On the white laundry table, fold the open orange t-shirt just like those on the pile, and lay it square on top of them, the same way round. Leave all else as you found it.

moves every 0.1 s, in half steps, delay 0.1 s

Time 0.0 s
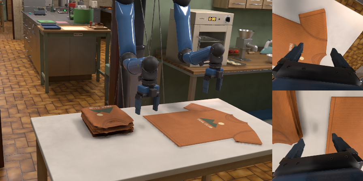C517 R519634609500600500582500558094e493589684 L611625678500600500582500558094e582590749

hold
R499496502499502497500
R497492505499508497500
R493486508499514495500
R491482511498518492500
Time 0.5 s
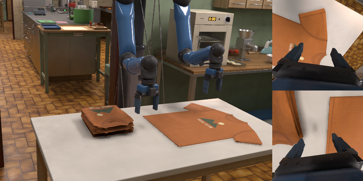C517 R518633610502600499584499554094e493590684 L611625678500600500582500558094e582590749

R487478513497524489500
R486472515497530486500
R485470517497532486500
R484470516497532486500
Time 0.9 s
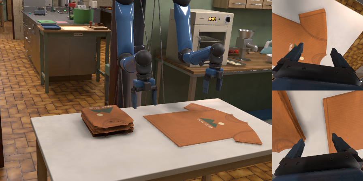C517 R516627613510599496593492537094e490591689 L611625678500600500582500558094e582590749

R485470517496532484500
R484468516496534484500
R484468516497532486500
R484470516497532486500
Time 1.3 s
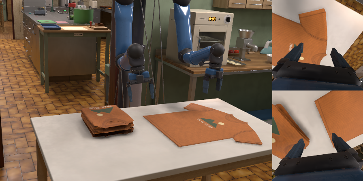C517 R512620616520597489597481513094e486593695 L611625678500600500582500558094e582590749

R484470516495532485500
R484468516495532485500
R484468516498532485500
R484468516498532485500
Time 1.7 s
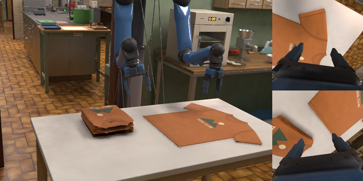C517 R508613620527594479595470489094e484594702 L611625678500600500582500558094e582590749

R482470515497532486500
R483468513497532486500
R485472514497530486500
R486476512496526488500
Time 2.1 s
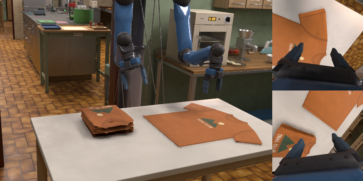C517 R505606623531590470586460468094e483595708 L611625678500600500582500558094e582590749

R489480510498520492500
R491486507499514495500
R496492502499508495500
hold
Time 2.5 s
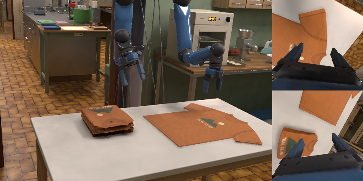C517 R502603625532587464578454457094e482595713 L611625678500600500582500558094e582590749

R500498500500500500500
hold
R500500500
R502502501499498502500 L500500500500502500500
R502504501500494504500 L502500501500504500500
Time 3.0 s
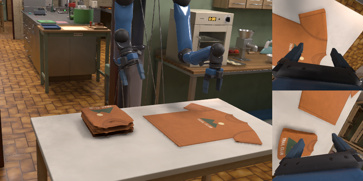C517 R502602625532587463577453457094e482595713 L611625678500600500582500558094e582590749

R502506504500492504500 L502500501500506500500
R504508505500490504497 L503502499500508500497
R507510504499486506500 L503504499500510500500
R509512505498482508495 L504504500500512500495
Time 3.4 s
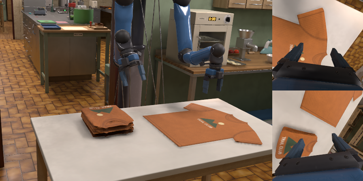C517 R503604626532588465582456463094e482595713 L612625678500600500585500553094e582590749

R508514507497480510500 L505504499500516500500
R509516508497478512500 L505504499500518500500
R512516507497474512500 L505504499500520500500
R512518507496472514495 L507506500500520500496
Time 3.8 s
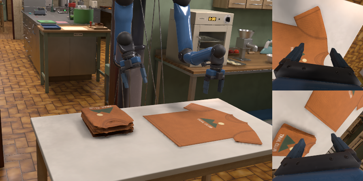C517 R505607627530590468590463478089e482595714 L613626678500600500591500542089e583590748

R512520507498470515500 L507506500500522500500
R514522508498468515497 L507506500500524500500
R514520508495468516500 L507508500500524500500
R512520507495468516500 L507508500500524500495
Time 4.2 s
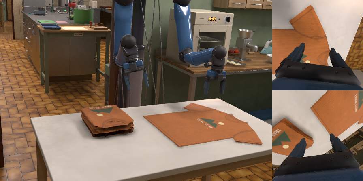C517 R508612629526593473596473501081e482595714 L615628678500600500597500526085e583590748

R513520505498468515500 L507506500500524500500
R513520505498470515495 L508506498500524500500
R513520505495470516500 L508508498500524500500
R511520504495468516500 L507508500500522500495
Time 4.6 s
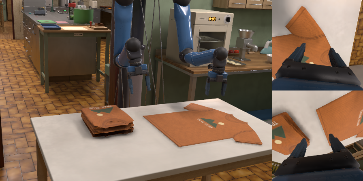C517 R511617630521595476596485525076e483595714 L616630677500600500600500507080e584590748

R511518504498468515500 L507506500498524499500
R511518504498468515495 L508506498498524499500
R511518504495468516500 L507506500500524500500
R512518503495468516500 L507506500500524500496
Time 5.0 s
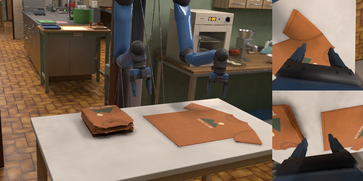C517 R514621631515596478588497548071e483595714 L618631677500600500599500489075e584589748

R511516502496468514500 L508506498500524500500
R510516503500468512496 L510508499500524500500
R512518503501466510500 L509506501500524500500
R514516504503466507500 L507506500500522500495
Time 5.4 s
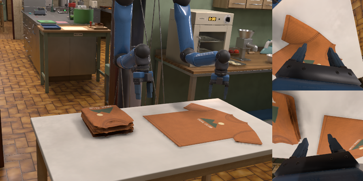C517 R516625631510597480572507569067e483595713 L620633677500600500595500470071e585589747

R512516503503466507500 L507506497500522500500
R513516501503464507495 L507508500500524500500
R513516501504464505500 L507508500500524500500
R512516503504466505500 L507506500500524500495
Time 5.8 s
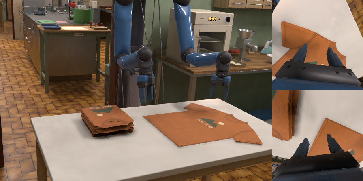C517 R519629632510598485551508586062e484595711 L622635677500600500588500453066e586589747

R513516501503466507500 L508506498500524500500
R513514501503464507496 L507508500500524500500
R512514500503464507500 L507506500500524500500
R513516498503466507500 L507506500500524500496
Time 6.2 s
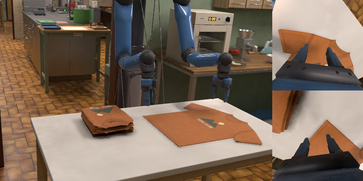C517 R522632632509599490525507597058e485595708 L623636676500600500578500438061e587589746

R513514498503466507500 L508506498498524499500
R513514498502466504496 L508508498498524499500
R513514498502466504500 L507508500500522500500
R511512497503466507500 L507506500500522500496
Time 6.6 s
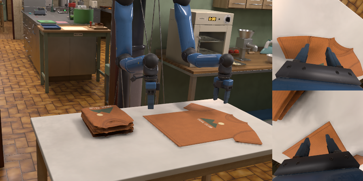C517 R525636632507600495499505600054e487595705 L625638676500600500565500424057e587588746

R511510497503468507500 L507504500500522500500
R510512499502472504497 L507504500500520500500
R508510498502476504500 L505504499500516500500
R507508497501478505500 L504504500500514500500
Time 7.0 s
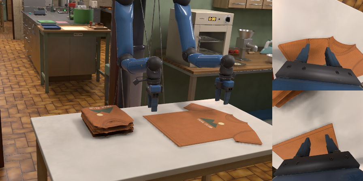C517 R528639631503600498475503597051e489594702 L627639676500600500552500415053e588588745

R505506499502482504500 L504504500500514500500
R505504499501484503500 L503504499500512500497
R504504498501486503500 L503502499500508500500
R503504499502490501500 L502500501500506500500
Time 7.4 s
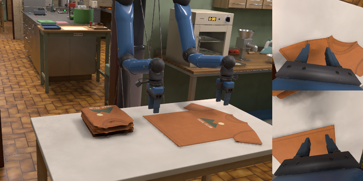C517 R529640630500600499462501592051e490594700 L627640676500600500544500410053e588588745

R503502499500494500500 L502500501500504500500
R500500500
L500500500
hold
hold
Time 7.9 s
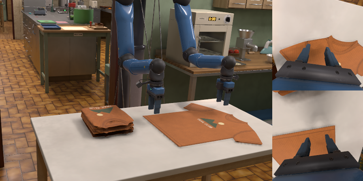C517 R529641630500600500458500591051e491594700 L628641676500600500542500409050e589588745

hold
R500506500 L500506500
R498514499 L500514500
R498522499 L500522500
R498526496 L500526500
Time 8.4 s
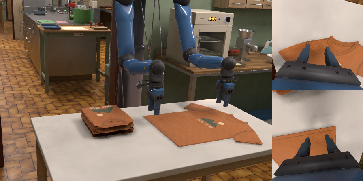C517 R529643630500600500458500591051e491594700 L628643675500600500542500409050e589588745

R498528496 L501528498
R498528496 L501530498
R497530498 L501530498
R498528499 L501528498
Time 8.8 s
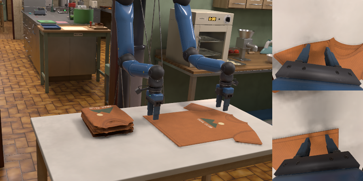C517 R528649629500600500458500591051e490594700 L628649675499600500542501409050e589587744

R498522499 L500522500
R499516497500500500500 L500516500
R498508499500500500497
R500502500500500500496
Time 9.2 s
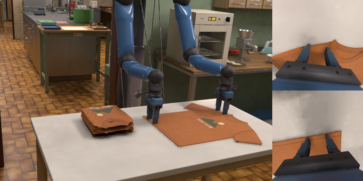C517 R528654629500600500458500591051e490594699 L628654675500600500542500409050e589587744

R500504500500500500509
hold
hold
hold
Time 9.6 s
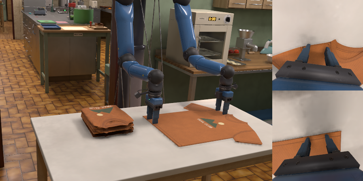C517 R528654629500600500458500591050e490594699 L628654675500600500542500409050e589587744

hold
R499502502500500500493 L500502500500500500493
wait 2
R500504500500500500504 L500502500501500498504
L500502500501500498505
hold
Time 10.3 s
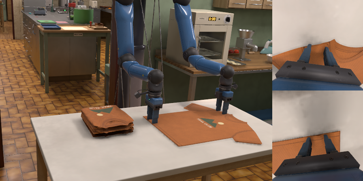C517 R528654629500600500458500591043e490594699 L628654675500600500542500409043e589587744

R499502502502500501494 L500502500500500500493
hold
R500504500500500500500
R499504502500500500504
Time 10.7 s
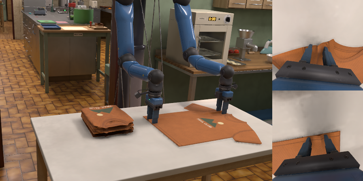C517 R528654629500600500458500591044e491594699 L628654675500600500542500409037e589587744

R499502502500500500505
hold
hold
R499504502500500500493 L500502500502500501494
hold
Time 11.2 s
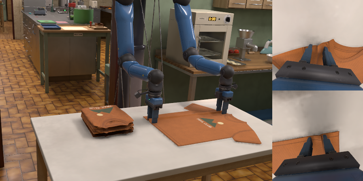C517 R528654629500600500458500591037e490594699 L628654675500600500542500409037e589587744

L500502500500500500500
hold
hold
hold
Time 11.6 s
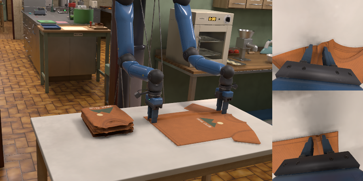C517 R528654629500600500458500591031e490594700 L628654675500600500542500409031e589587744

R500502500500500500494 L500502500500500500494
hold
hold
hold
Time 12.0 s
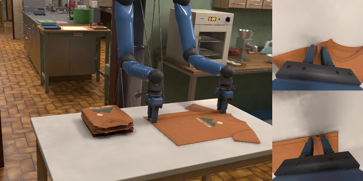C517 R528654629500600500458500591031e490594700 L628654675500600500542500409025e589587744

hold
hold
R499504502502500501494 L499502502502500501494
hold
L500502500
